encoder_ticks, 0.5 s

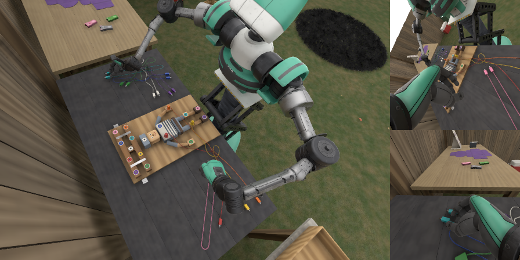R joints 75 65 -103 88 -154 71 -13, 546 -504 21, 61 -13 -78, -22 -98 -1, 8, tips 22 31 125, 21 63 125, 5 45 116, -9 32 67, -20 34 61. L joints 98 69 -90 82 130 -94 -110, 460 336 222, 17 -11 -98, 52 86 0, 9, tips 21 -30 124, 21 -63 125, 5 -44 116, -9 -33 67, -20 -34 60. Torso joints 281. Base. Camera 671 409 928, -34 -33 -88, -83 55 12
2907,2788,882,3051,301,2853,1905,8,22,31,125,21,63,125,5,45,116,-9,32,67,-20,34,61,3168,2833,1021,2979,3523,974,801,9,21,-30,124,21,-63,125,5,-44,116,-9,-33,67,-20,-34,60,281,0,0,2048

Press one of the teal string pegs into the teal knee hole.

2884,2732,882,2959,304,2812,1908,8,22,31,125,21,63,125,5,45,116,-10,32,67,-19,34,61,3168,2832,1021,2978,3523,974,801,9,22,-30,124,21,-63,125,5,-44,116,-9,-33,68,-19,-35,60,281,0,0,2048
